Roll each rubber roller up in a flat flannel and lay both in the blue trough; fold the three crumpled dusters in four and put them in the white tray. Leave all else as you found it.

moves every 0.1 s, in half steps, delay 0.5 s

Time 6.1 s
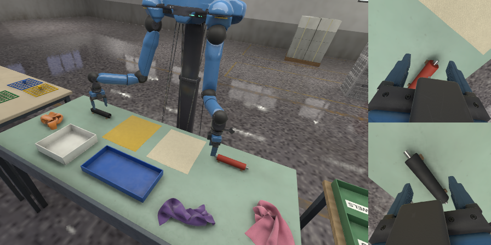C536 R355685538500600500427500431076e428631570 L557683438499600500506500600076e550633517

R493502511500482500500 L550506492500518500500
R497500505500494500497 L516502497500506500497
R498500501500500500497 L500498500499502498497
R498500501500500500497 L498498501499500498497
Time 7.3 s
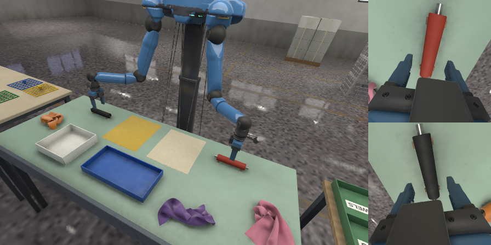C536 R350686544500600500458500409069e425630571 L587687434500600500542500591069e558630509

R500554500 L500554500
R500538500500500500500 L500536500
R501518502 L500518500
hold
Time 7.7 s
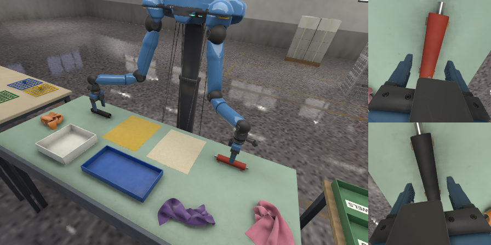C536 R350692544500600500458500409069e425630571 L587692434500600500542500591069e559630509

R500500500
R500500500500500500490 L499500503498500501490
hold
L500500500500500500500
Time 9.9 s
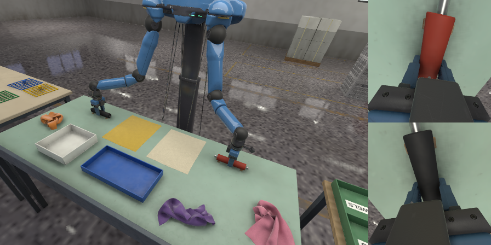C536 R350704545500600500458500409040e424629570 L587705435500600501542499591039e559630507

hold
R499480498 L499480496
R499460498 L499460496
R500454500 L502454499
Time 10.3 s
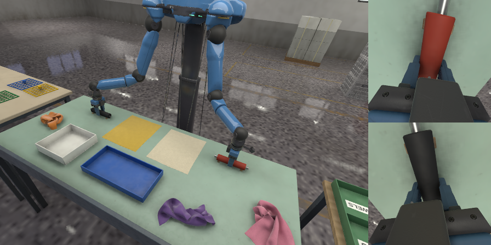C536 R350704545500600500458500409040e424629570 L587705435500600500542500591039e559630508

R503460501 L501458504
R508474499 L494474506
R515490495 L486490509
R528498489 L473498513
R540498481 L460498519
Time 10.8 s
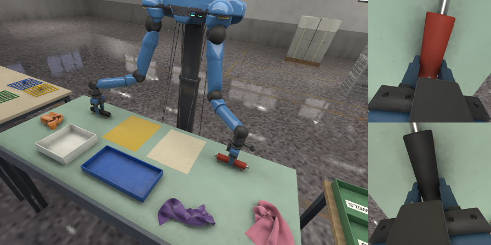C536 R349700544500600500458500409040e425630570 L587701434500600500542500591039e559630509

R555498474 L447498526
R564498471 L437498531
R574498468 L430498536
R581498465 L422498538
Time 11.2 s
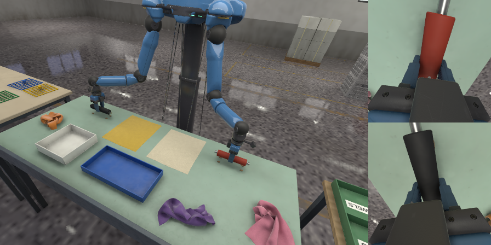C536 R351695544500600500458500409040e426630571 L586695435500600500542500591039e558631510

R588498461 L414498540
R591500458 L411498544
R593500457 L407500545
R595498456 L407500545
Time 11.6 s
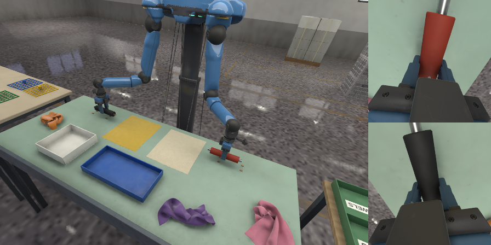C536 R363695538500600500458500409040e435633572 L574695440500600500542500591039e553633518

R596498458 L407498545
R594500459 L409498544
R588500459 L412498541
R582498461 L418500537
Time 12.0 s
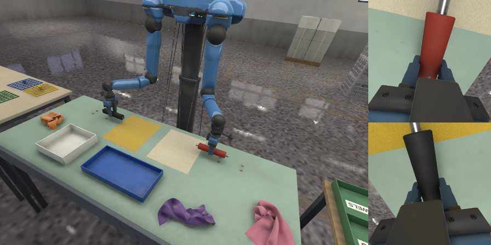C536 R379695531499600500458500409040e447634576 L558695448500600500542500591039e549634529

R577498465 L425500535
R570500469 L433500532
R558500473 L444498527
R548500478 L454498521
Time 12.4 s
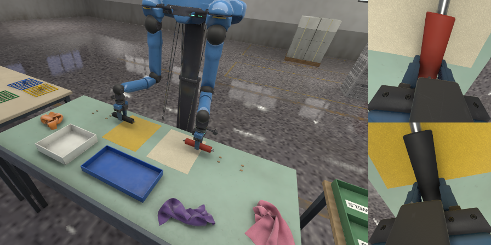C536 R403695520499600501458500409040e453634582 L534696459500600500542500591039e550634538

R533500485 L467500515
R520500491 L480500509
R509506495 L490506503
R501512497 L498512501
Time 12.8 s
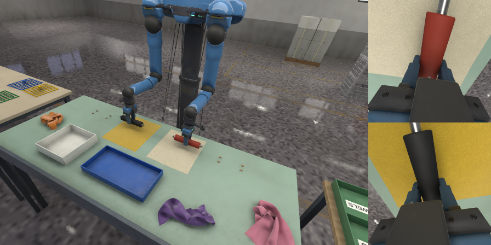C536 R418696513499600500458500409040e454634585 L519696466500600500542500591039e551634539

R500518500 L500518500
R501524502 L501522502
R500522500 L501522502
R500518500 L501518502
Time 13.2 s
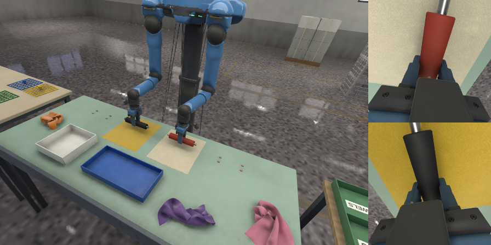C536 R428696508500600500458500409040e453634584 L510697470500600500542500591039e552634539

L500508500
hold
R501498502
hold
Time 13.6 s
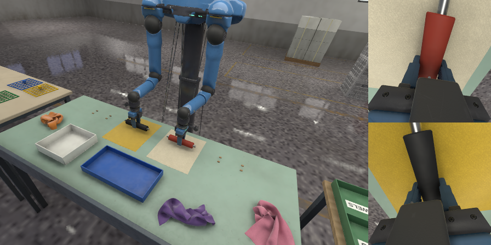C536 R428700508500600500458500409040e453634584 L510700470500600500542500591039e551634538

hold
L500500500
R500500500
hold
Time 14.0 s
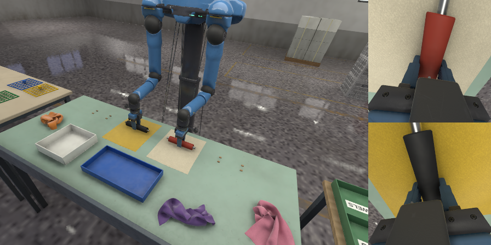C536 R428704508500600500458500409040e452634583 L510704470500600500542500591039e551634538

R501500502 L501498502
hold
hold
R501500502500500500504 L500496500500500500504
hold
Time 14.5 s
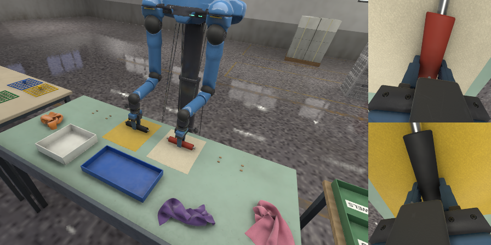C536 R428704508500600500458500409040e452634583 L510704470500600500542500591039e551634538

R501498502500500500508 L500496500500500500508
hold
R501502502500500500510 L500500500500500500510
R501502502500500500503 L500500500500500500503
R500500500 L501500502
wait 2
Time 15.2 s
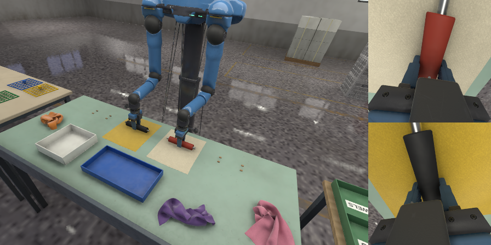C536 R428704508500600500458500409040e453634583 L510705470500600500542500591039e551634538

hold
R500500500500500500508 L501500502500500500508
hold
R500498500
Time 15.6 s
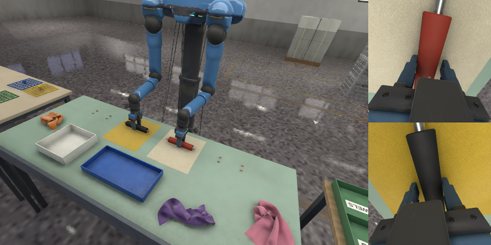C536 R428704508500600500458500409045e453634584 L510704470500600500542500591049e551634538

hold
hold
hold
R500500500500500500505 L500500500500500500505
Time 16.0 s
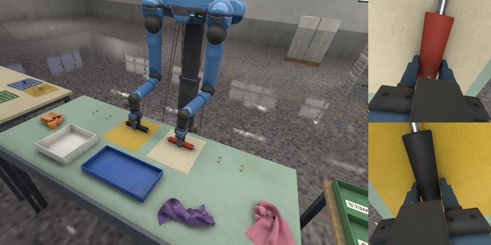C536 R428705508500600500458500409043e452634583 L510705470500600500542500591042e551634538

hold
R500498500 L500496500
R500488500 L500488500
R500476500 L500478500
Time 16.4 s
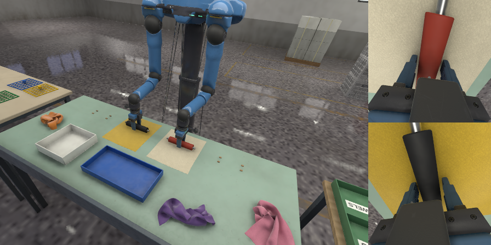C536 R428704508500600500458500409051e452634583 L510705470500600500542500591050e551634538

R500464500 L500466500
R501458502 L500456500
R501460502 L500458500
R501466502 L501466502
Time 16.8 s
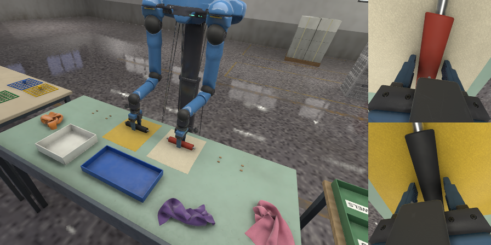C536 R428704508500600500458500409056e452634583 L510704470500600500542500591055e551634538

R500480500 L501480502
hold
hold
hold
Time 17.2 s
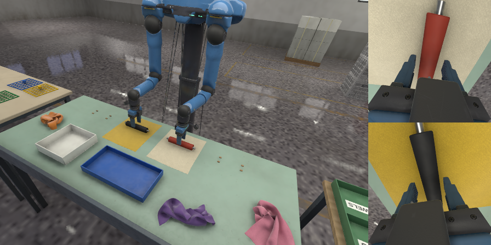C536 R428696508500600500458500409056e453634584 L509696470500600500542500591055e552634538

R527500498 L509502503
R553502495500500500495 L518502509500500500495
R569502492 L523502513
R579502491500500500492 L528502516500500500492
R587502491 L531502517
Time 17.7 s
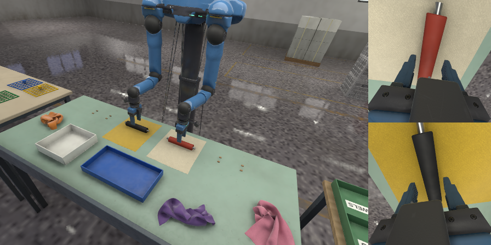C536 R428692508500600500458500409056e453634584 L510693470500600500542500591055e552634539

R593504489499500498496 L531502517500500500495
R599504487 L533504519
R601504488499500498497 L534504520499500498497
R603504487 L536504520
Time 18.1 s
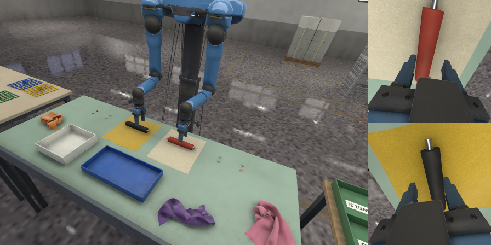C536 R438693507499600500458500409051e452634586 L513693472500600500542500591055e553634541

R603502487499500498496 L536504520500500500496
R599504489 L533504519
R593504489 L531504517
R587504489 L528506516
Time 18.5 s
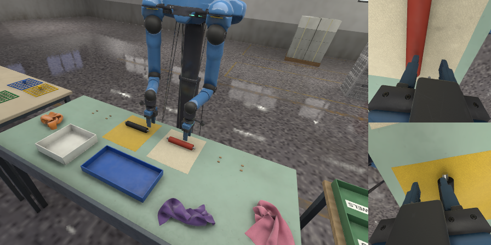C536 R458694505499600500458500409044e451634584 L520694476499600500542500591044e556633548

R579506489501500497496 L526506515500500500496
R565508492 L523506512
R549506495 L518508509
R526502496 L511510509
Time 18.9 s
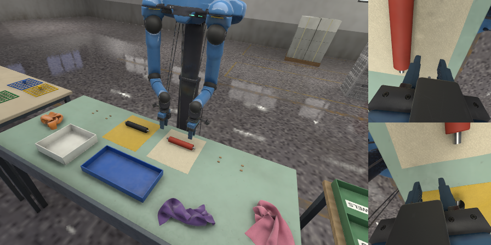C536 R478695503499600500458499409037e452634577 L527695480500600500542500591037e557632555

R508500498500500500500 L508508506
L503504503
hold
R500500500 L500500500
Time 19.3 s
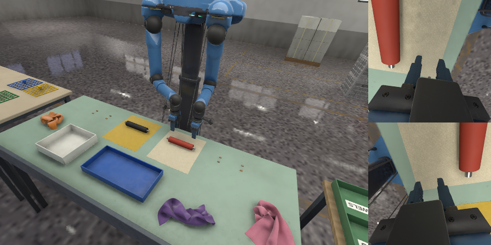C536 R496696500500600500458500409033e457633569 L533696483499600500542500591033e557630560

hold
hold
R500502500 L499502498
R500504500 L499504498
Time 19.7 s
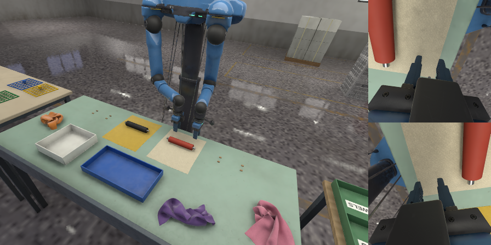C536 R501697500499600500458500409033e459633567 L535698485500600500542500591033e556630561

R500506500 L500504500
R500506500 L501504502
L501504502
hold
hold
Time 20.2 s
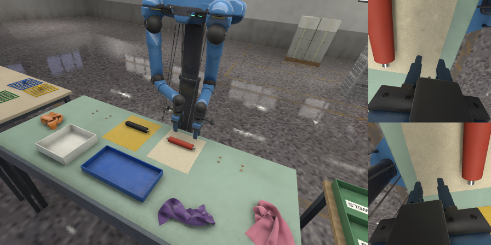C536 R501697500500600500458500409033e459633567 L535698485500600500542500591033e556630561

hold
R497514503 L505510496
R494528506 L512522492499502498500
R494532506 L514526491
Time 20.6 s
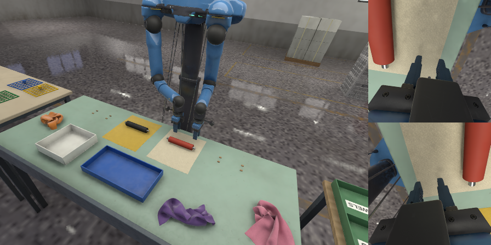C536 R501698500500600500458500409033e459633567 L535699485500600500542500591033e556630561

R496528506 L511524494
R497520503 L507518496
R498512501 L504512499
R500506500 L500508500
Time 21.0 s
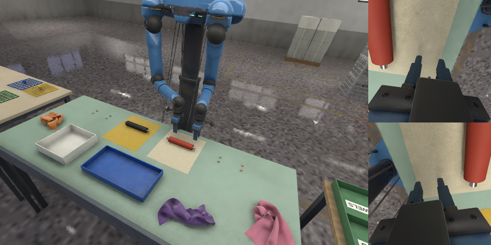C536 R501700500500600500458500409033e459633567 L536701484500600500542500591033e556630561

R500504500
L500502500500500500497
R500502500499500498497 L500504500500500500496
L500504500500500500509
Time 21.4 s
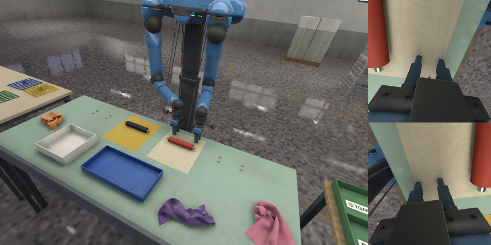C536 R500706501500600500458500409033e458633568 L538706483500600500543500590033e555631560

hold
hold
hold
hold
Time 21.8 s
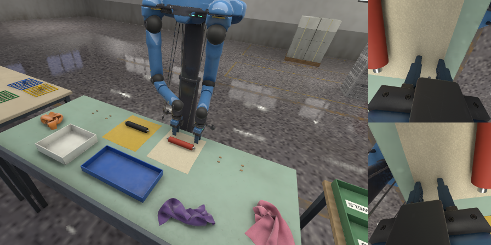C536 R500706501500600500458500409033e458633568 L538706483500600500543500590033e554631559

hold
R499504498500500500497 L499502498500500500497
R499504498500500500495 L499502498500500500493
R499504496 L499504496
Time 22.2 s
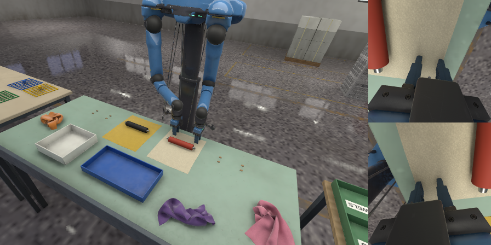C536 R500706501501600500458500409030e458633568 L538706483500600500543500590032e554631559

R497504497500500500497 L497504497500500500490
R497504497 L497502497
R497504497501500502496 L499502496500500500496
R497504497 L499504496
R497504497498500501496 L499504496500500500496
R497504497 L499502496
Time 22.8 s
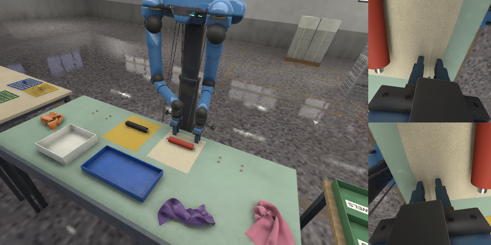C536 R500706501501600500458500409022e458633568 L538706482500600500543500590022e554631559

R497504497500500500497 L499502496500500500496
L499504496
R499504496500500500497 L497504497500500500497
hold
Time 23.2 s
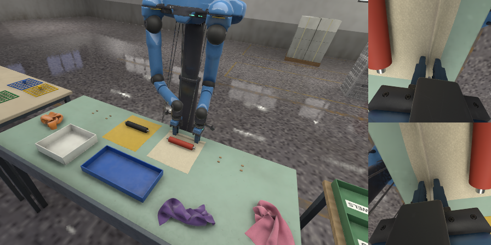C536 R499706500500600500458500409014e459633567 L538706482500600500543500590014e554631558

R497504497500500500497 L499502496500498500497
R497504497
R497504497 L499504496
L499504496
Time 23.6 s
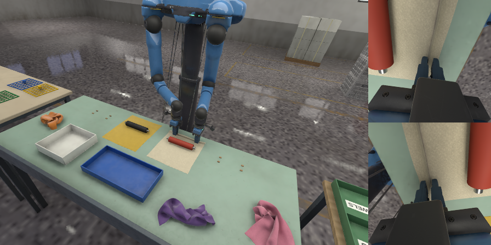C536 R499706499500600500458500409007e459633567 L537706481500600500543500590006e554631557

R497504499 L499502496
hold
R497504499
hold
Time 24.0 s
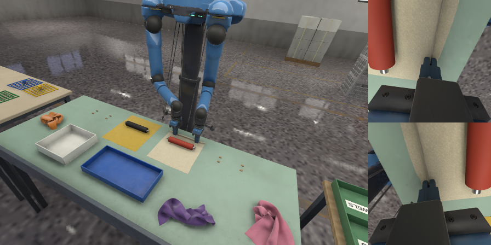C536 R499706498501600500458500409002e459633566 L537706481500600500542500591002e554631557

hold
hold
R497494499 L499492496
R497482497 L496482495
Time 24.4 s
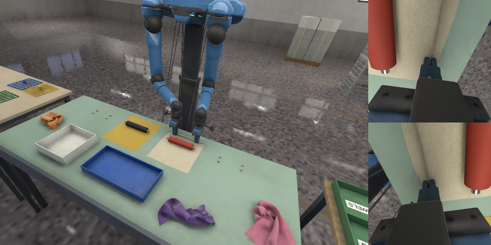C536 R498706498501600500458500409002e459633566 L537706480500600500542500591002e554631556

R496474493 L496476493
R495472491 L496472493
R494470489 L495470491
R494470487 L493470485
R494470483 L492470482
R491472480 L491470480
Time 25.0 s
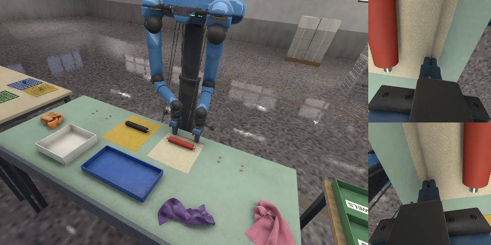C536 R498704498500600500458500409002e459633566 L537704479500600500542500591002e554632556

R488474477 L488474477
R488478475 L488478475
R488482475 L488484475
R489488474 L488488477
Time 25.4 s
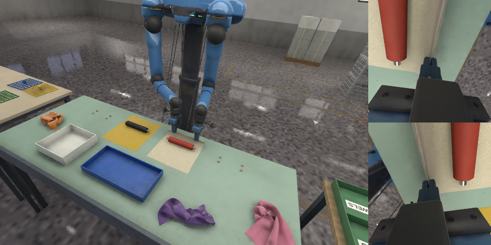C536 R497699496501600500458500409002e459633566 L536699478500600500542500591002e554632555

R489492474 L488492475
R488494477 L490494476
R488498477 L490498476
R489502480 L489502478
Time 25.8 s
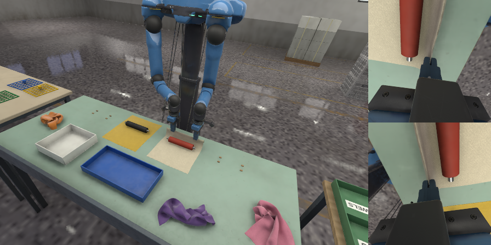C536 R495692490501600500458500409002e459632562 L533692472500600500542500591002e553633549

R489504480 L489504478
R491506478 L489506478
R489512474 L488510477
R487516473 L489516474
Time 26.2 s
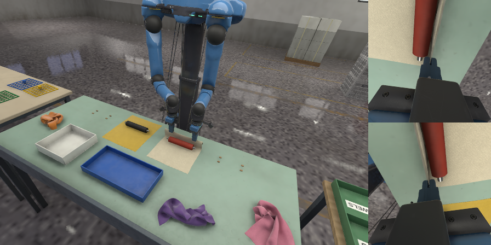C536 R492690484501600500458500409002e460631558 L530690466500600500542500591002e552634544

R488514477 L490516476
R493512484 L493512484
L495506491
R497500499
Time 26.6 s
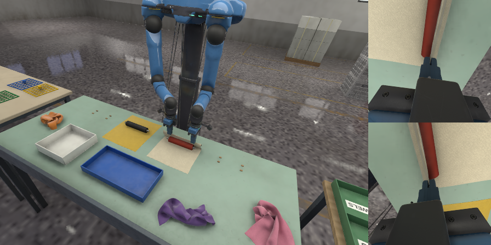C536 R490691480500600500458500409002e461630554 L528691462500600500542500591002e550634538

hold
R501500502 L501498502
hold
R500500500
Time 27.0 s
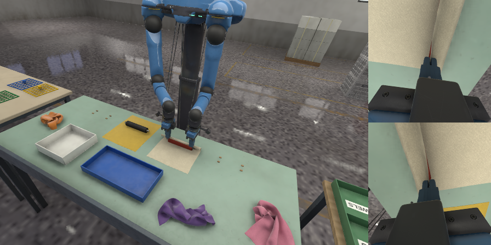C536 R487694475500600500458500409002e461629550 L526694457500600500542500591002e549634533

hold
R499500498 L499502498
R498502494 L496502495
R496504493 L496502493
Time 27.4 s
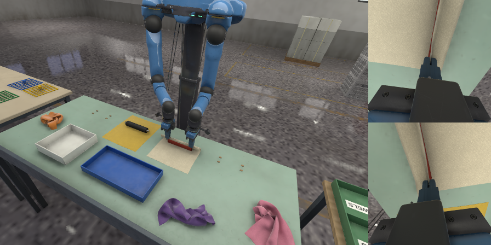C536 R487695474500600500458500409002e461629550 L526694456500600500542500591002e549634533

R495504491 L495504491
R497502490500500500505 L496502489500500500510
R497500490 L497500490500500500505
R498500492500500500510 L496500493500500500510
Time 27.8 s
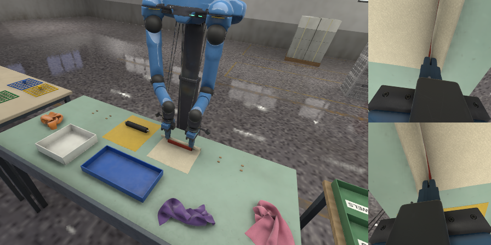C536 R487695474500600500458500409002e461629550 L526695456500600500542500591002e549634533

R496498493 L496500493
R496498493500500500508 L498498494498500501518
R496500495 L498498494
R499500496498500501504 L497500497500500500504
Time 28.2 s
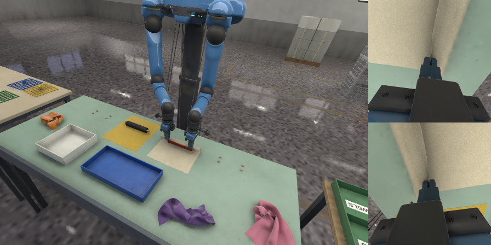C536 R486695472500600500458500409002e461628548 L525695454500600500542500591002e548634530

R499500496 L497500497
hold
hold
R499496498 L500496500
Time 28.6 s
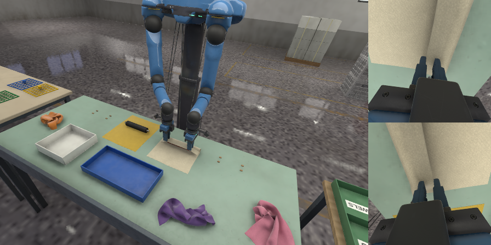C536 R485695471500600500458500409020e462627546 L524695452500600500542500591020e547634529

R499488496 L499490496
R496480493500500500508 L498482492500500500507
R494474489 L494474489
R494472489500500500511 L494472487500500500511
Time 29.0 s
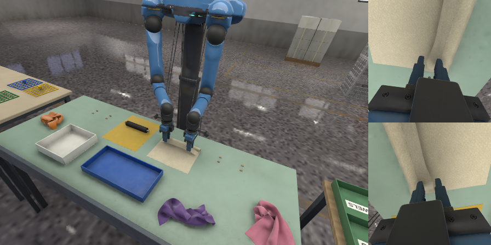C536 R485696470500600499458499409024e462627546 L523695452500600500542500591024e547634528

R495474491 L494474489
R498482492 L496482495
L499492498
hold
